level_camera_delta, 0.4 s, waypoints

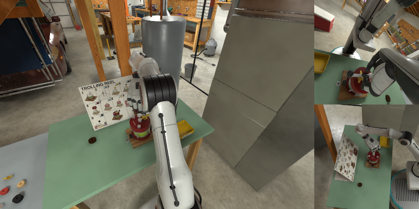R -75 530 577, -1 100 -4, 6 -4 -100, 3, tips 24 48 155, 26 81 157, 9 63 90, -14 61 80, -31 59 73. Base. Camera 722, 0 64 77, 100 0 0

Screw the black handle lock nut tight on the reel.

R501493498503407501504t500498500i499505499m500499509r500496511l501497508 B500500500
